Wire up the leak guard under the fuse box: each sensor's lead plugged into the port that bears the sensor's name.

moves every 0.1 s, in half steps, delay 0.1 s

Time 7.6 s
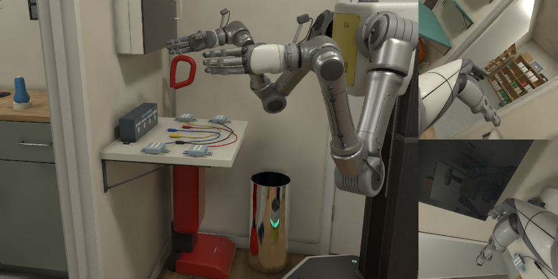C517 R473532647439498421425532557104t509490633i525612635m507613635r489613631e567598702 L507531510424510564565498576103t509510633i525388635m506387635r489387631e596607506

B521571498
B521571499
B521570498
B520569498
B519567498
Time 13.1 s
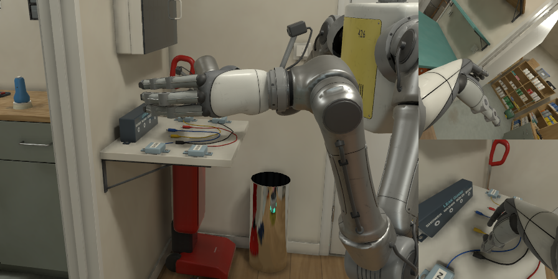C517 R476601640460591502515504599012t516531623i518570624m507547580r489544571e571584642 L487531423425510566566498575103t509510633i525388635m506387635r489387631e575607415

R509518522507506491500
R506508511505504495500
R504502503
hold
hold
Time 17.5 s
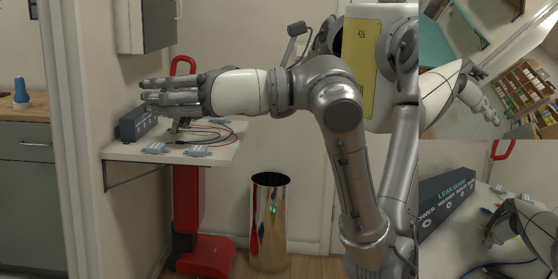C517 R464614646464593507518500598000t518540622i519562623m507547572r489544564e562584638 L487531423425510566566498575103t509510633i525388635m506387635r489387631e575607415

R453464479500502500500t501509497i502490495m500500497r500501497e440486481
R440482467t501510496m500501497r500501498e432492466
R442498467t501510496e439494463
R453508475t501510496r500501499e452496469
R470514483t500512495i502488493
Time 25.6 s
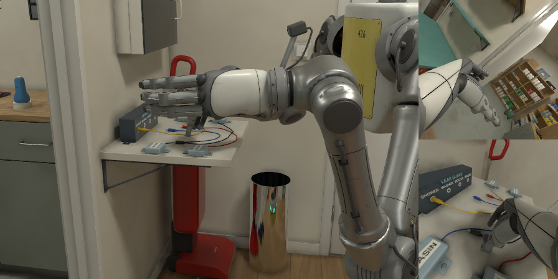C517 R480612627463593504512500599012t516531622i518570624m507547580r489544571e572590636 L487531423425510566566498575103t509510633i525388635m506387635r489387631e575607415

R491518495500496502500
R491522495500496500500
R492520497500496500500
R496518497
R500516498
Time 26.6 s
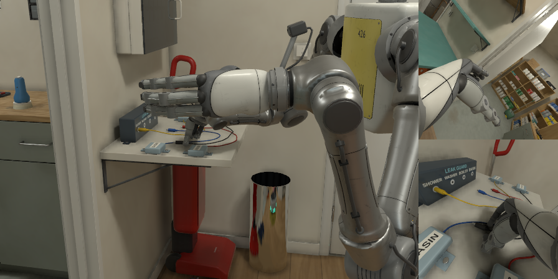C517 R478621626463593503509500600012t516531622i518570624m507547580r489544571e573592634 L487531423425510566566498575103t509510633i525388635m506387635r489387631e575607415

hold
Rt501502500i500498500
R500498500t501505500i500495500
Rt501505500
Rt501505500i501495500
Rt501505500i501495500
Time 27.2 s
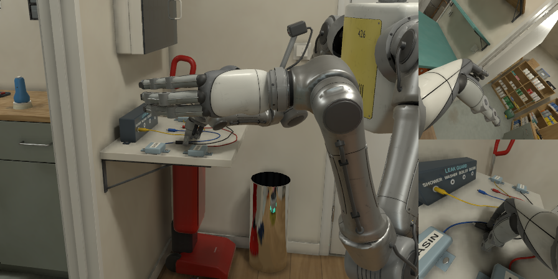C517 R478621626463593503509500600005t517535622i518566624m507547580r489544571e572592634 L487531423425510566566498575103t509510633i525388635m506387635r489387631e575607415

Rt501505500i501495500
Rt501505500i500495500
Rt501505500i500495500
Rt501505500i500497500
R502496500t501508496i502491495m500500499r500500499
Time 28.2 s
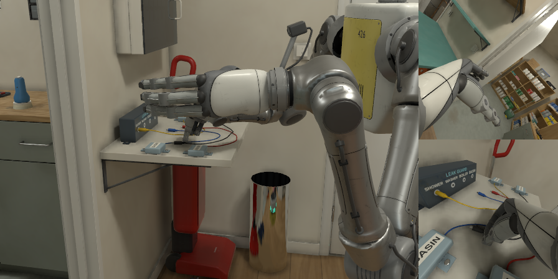C517 R476615627463593503509500600000t519545622i520557623m507547576r489544567e570590635 L487531423425510566566498575103t509510633i525388635m506387635r489387631e575607415

R470452522500502500500t500508497i501492496m500500499
R458452534500504500500t501509497i502492496m500500499r500501499
R450464547500506500500t501510496i502491495m500500499e454468507
R443478558502506500500t501510496i502490495m500500499e456468508
R442492564502508500500t500505498i500495497m500500497r500501497e459470504
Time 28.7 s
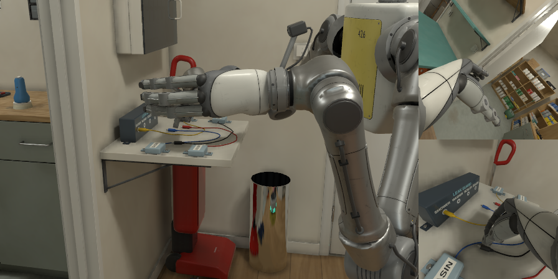C517 R466606635463593504512500599000t519546622i520557624m507547575r489545566e560584637 L487531423425510566566498575103t509510633i525388635m506387635r489387631e575607415

R444500564500508502500t501501499i500498499m500500497
R448506561500506502500r500500498
R458516550502506502500r500499500
R472524538i500498499m500500501r500499501
R484526524502504502500t500502499
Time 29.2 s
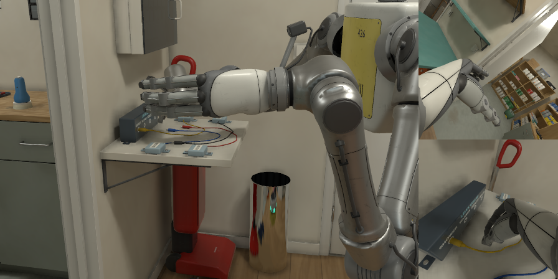C517 R452609652463593507518500598000t519544622i520557624m507547572r489545564e552579636 L487531423425510566566498575103t509510633i525388635m506387635r489387631e575607415

R492524515r500500501
R497514508m500500501
R502502502500500500500r500500501
hold
hold
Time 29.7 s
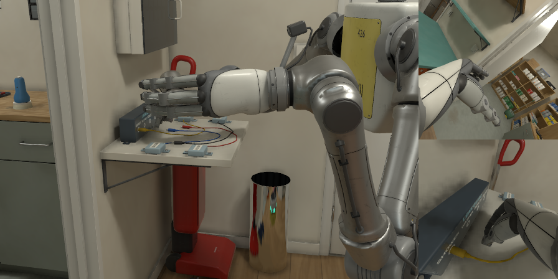C517 R451612654463593507520500598000t519544622i520557624m507547573r489545565e551580636 L487531423425510566566498575103t509510633i525388635m506387635r489387631e575607415

R509486497
R515474496t500498500i500502500m500500502r500500501
R524464491t498490500i499510500m500500505r500499504e510492516
R533464485500498500500t498486500i499514500m499500506r500499506
R541476472500496500500i498511500m500499504
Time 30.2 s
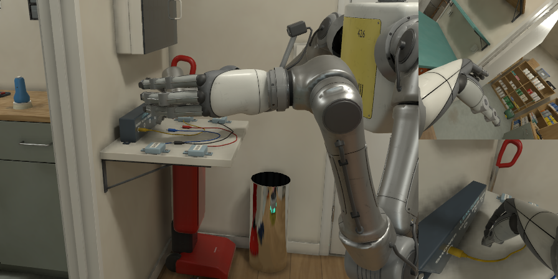C517 R454607653463593507519500598001t518538622i519563624m507547577r489544568e554579638 L487531423425510566566498575103t509510633i525388635m506387635r489387631e575607415

R547492456500496500500m500500502
R557510442500494500500
R563520433500492498500e543528496
R563522431500490498500e541526496
R558522434498492500500t500501500e538526491
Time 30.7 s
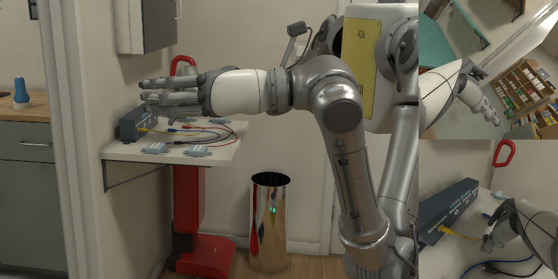C517 R468608639463593506514499599013t516530622i518572624m507547580r489544571e565585638 L487531423425510566566498575103t509510633i525388635m506387635r489387631e575607415

R551518443498492500500e530524490
R541514454e524518491
R531512466500496498500
R522508477
R512504488500498500500
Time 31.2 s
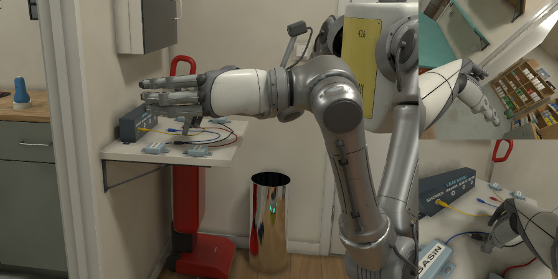C517 R478612627463593503508500600012t516531622i518572624m507547580r489544571e571589637 L487531423425510566566498575103t509510633i525388635m506387635r489387631e575607415

hold
hold
hold
R488504500
R476512500
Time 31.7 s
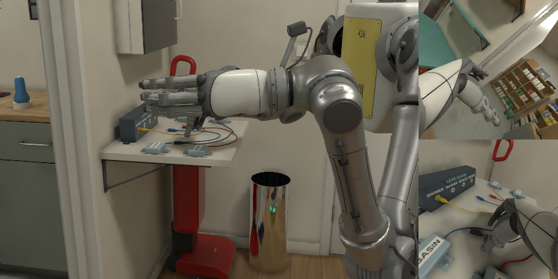C517 R478613626462593503508500600012t516531622i518572624m507547580r489544571e571590636 L487531423425509566566498575103t509510633i525388635m506387635r489387631e575607415

R470520500500498500500
R474522500
R482518501
R492516501
R500516500
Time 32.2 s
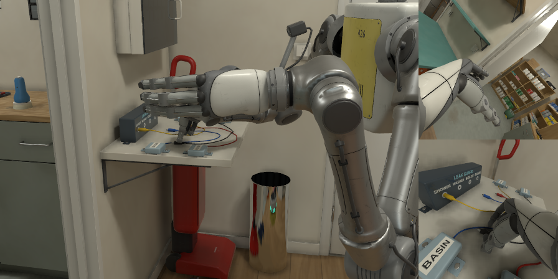C517 R472618626463593503507500600012t516531622i518572624m507547580r489544571e568591634 L487531423425510566566498575103t509510633i525388635m506387635r489387631e575607415

R502514500
R502508500
hold
Ri500499500
hold
Rt500501500i500498500
Rt501504500i501495500
R500500500
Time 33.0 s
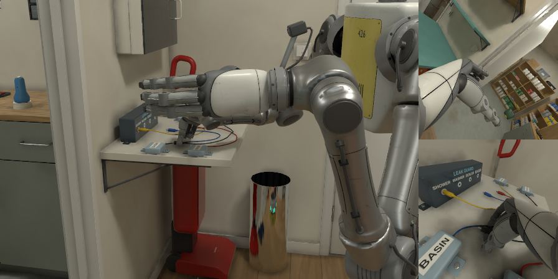C517 R472621626463593503507500600011t517531622i518571624m507547580r489544571e568591633 L487531423425510566566498575103t509510633i525388635m506387635r489387631e575607415

Rt501504500i501495500
Rt501504500i500495500
Rt501504500i500495500
Rt500504500i500495500
Rt501504500i501495500
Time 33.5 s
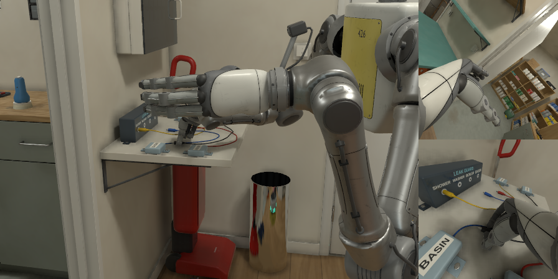C517 R472621627463593503507500600001t518538622i519564624m507547580r489544571e568591633 L487531423425510566566498575103t509510633i525388635m506387635r489387631e575607415

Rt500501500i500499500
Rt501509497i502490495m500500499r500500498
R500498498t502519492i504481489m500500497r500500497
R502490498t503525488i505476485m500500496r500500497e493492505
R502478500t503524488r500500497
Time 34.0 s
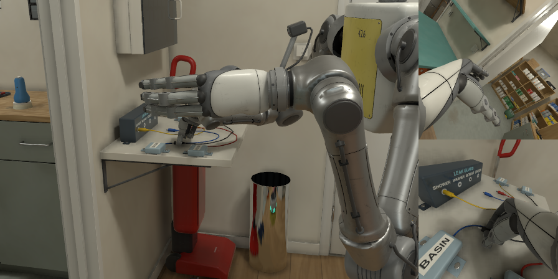C517 R472620626463593503507500600000t518540622i519561623m507547577r489544569e568591634 L487531423425510566566498575103t509510633i525388635m506387635r489387631e575607415

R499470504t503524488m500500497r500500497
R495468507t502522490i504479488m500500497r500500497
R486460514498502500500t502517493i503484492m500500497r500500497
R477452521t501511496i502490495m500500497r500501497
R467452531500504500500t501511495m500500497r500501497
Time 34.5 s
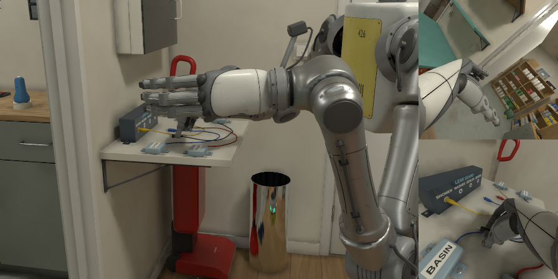C517 R469612628462593502508501600000t518540623i521561624m507547573r489544564e564587635 L487531423425509566566498575103t509510633i525388635m506387635r489387631e575607415

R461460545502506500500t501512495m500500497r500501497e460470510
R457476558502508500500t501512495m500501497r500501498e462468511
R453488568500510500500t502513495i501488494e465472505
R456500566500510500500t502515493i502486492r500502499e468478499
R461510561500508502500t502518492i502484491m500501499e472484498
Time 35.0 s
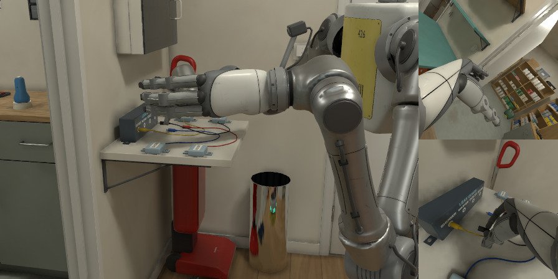C517 R457606645464593505515500599000t518540623i521561624m507548568r489546561e555580637 L487531423425510566566498575103t509510633i525388635m506387635r489387631e575607415

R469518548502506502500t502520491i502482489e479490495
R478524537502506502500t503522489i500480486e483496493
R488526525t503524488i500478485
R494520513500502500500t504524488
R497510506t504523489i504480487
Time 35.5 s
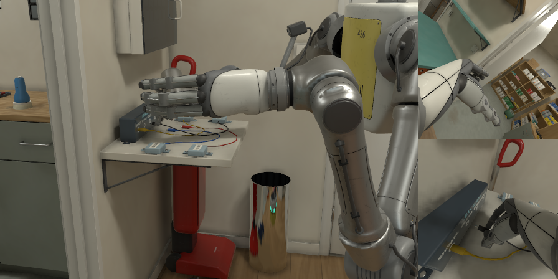C517 R451612654464593507519500598000t518540623i520561623m507549568r489547560e551579636 L487531423425510566566498575103t509510633i525388635m506387635r489387631e575607415

Rt503517492i503485491m500500499r500500499
Rt502512495i501490495
Ri502490495
hold
Rm500500501r500500501
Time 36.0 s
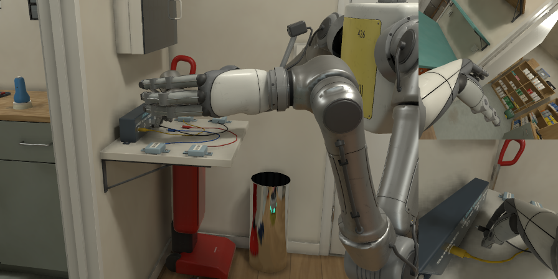C517 R450613654464593507519500598000t518540623i519561624m507549567r489547560e551579636 L487531423425510566566498575103t509510633i525388635m506387635r489387631e575607415

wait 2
R492496501500502502500
R481496503
R477496503
R483498504
R488496502
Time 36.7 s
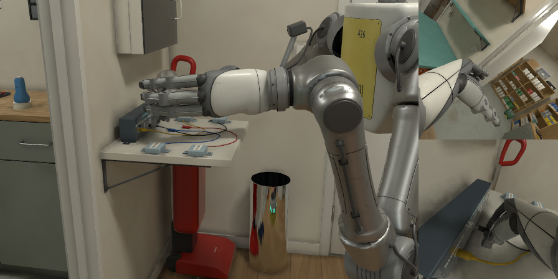C517 R446612655463593507520501598000t518540623i519561624m507549568r489547560e547578634 L487531423425510566566498575103t509510633i525388635m506387635r489387631e575607415

R491496503
R494496501
R498498500t503514494i503487493
Rt503517492i503485491
Rt503519491i503483489
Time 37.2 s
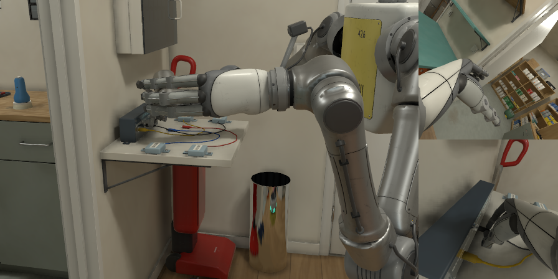C517 R445612656463593507520501598000t518540623i521561624m507549568r489547560e546578634 L487531423425510566566498575103t509510633i525388635m506387635r489387631e575607415

Rt504521490i502480487
Rt504523489i503479487
Rt504525488i505478486
Rt504526486i505477484
R496498499t504522489i505480488
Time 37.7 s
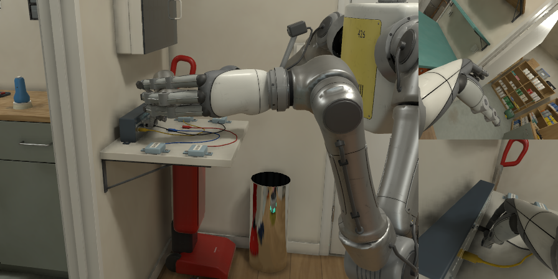C517 R445612655463593507520501598000t518540623i519561623m507549568r489547560e546578634 L487531423425510566566498575103t509510633i525388635m506387635r489387631e575607415

R492498501t503517492i503485491
R488496502t504521490i504482489
R486496502t504524488i505479486
R486498502t504527485i505475483
R486500502t505531483i506473481
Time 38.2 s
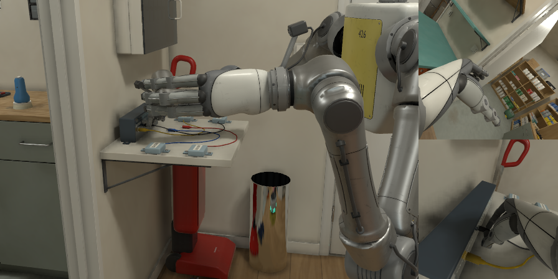C517 R443612656464593507520500598000t518540622i519561623m507549568r489547560e544577632 L487531423425509566566498575103t509510633i525388635m506387635r489387631e575607415

R486498502t505534481i507471478
Rt505535479i508469476
Rt505535479
Rt505535479
Rt504533480i507470477
R496498501t504529485i506474482
R504496499t503526487i505477485
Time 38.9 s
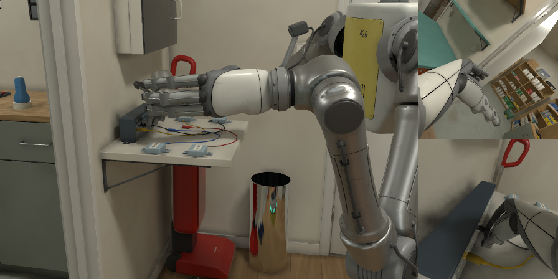C517 R443612656463593507520500598000t518540622i519561623m507549568r489547560e544577632 L488531423425509566566498575103t509510633i525388635m506387635r489387631e574607415

R506496499t503523489i505479487
Rt502521490i504480488
Rt502520490i504481489
Rt502518491i504483490
Rt501514494i502487493
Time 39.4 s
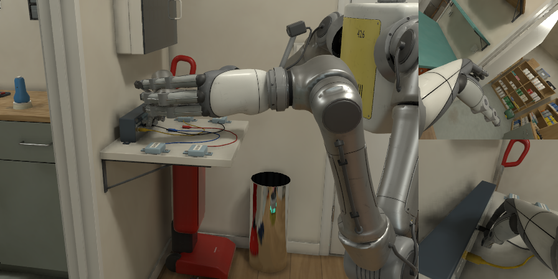C517 R443612656463593507520501598000t518540623i519561623m507549568r489547560e544578633 L487531423425510566566498575103t509510633i525388635m506387635r489387631e575607415

R500498498t500506498i501495498
R498498500t500499500i501500500
R496498499i500501500
Rt500499500i500501500
Rt500499500i500501500
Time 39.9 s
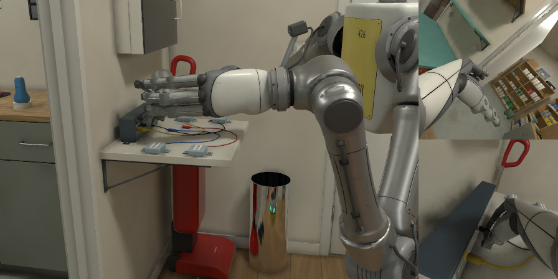C517 R442612656463593507520501598001t518538623i519562624m507549568r489547560e544577632 L487531423425510566566498575103t509510633i525388635m506387635r489387631e575607415

Rt500497500i500503500
Rt499494500i499507500m500499503r500499503
R504496499t499493500i498509500m500499506r500499505
R510486498i499505500m500500506r500499506
R517476496t500498499m500500507r500499506e504492511
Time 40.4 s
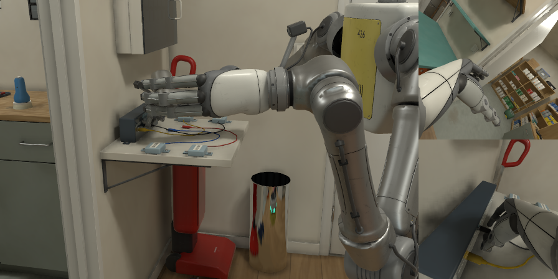C517 R443611656463593507520501598012t516531623i518571624m507548573r489546565e544577633 L487531423425510566566498575103t509510633i525388635m506387635r489387631e575607415

R527468498m500500506r500498505e511490518
R535464499500502500500m500499505r500498504
R545476507
R556494518502504500500
R564514530502504500500
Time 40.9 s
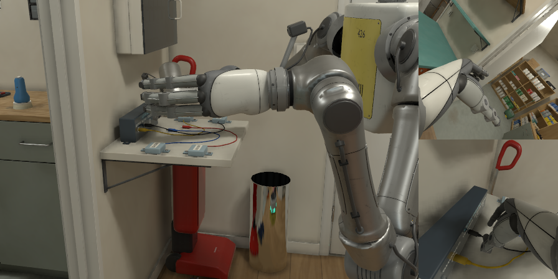C517 R453606657463592508522500598012t516531622i518571624m507547580r489543571e552577638 L487531423425509566566498575103t509510633i525388635m506387635r489387631e575607415

R568524534500506500500e561512525
R564526532500506500500e557508523
R555520526500504500500
R539514520
R527510512500502500500
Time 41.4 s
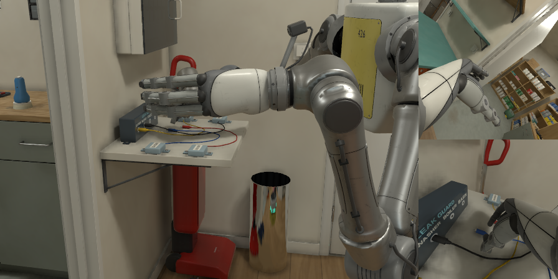C517 R468612665463592510525500597012t516531622i518571624m507547580r489543571e567580644 L487531423425510566566498575103t509510633i525388635m506387635r489387631e575607415

R515504506
hold
hold
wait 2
R490508501
R479516505500498502500
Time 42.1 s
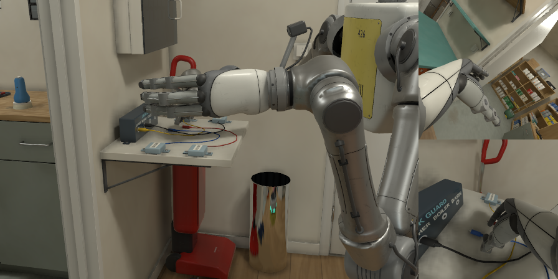C517 R469613666463592510526500597012t516531622i518571624m507547580r489543571e568580644 L487531423425510566566498575103t509510633i525388635m506387635r489387631e575607415

R473522506
R475524506502498500500
R483520504502498500500
R494516501
R498514498
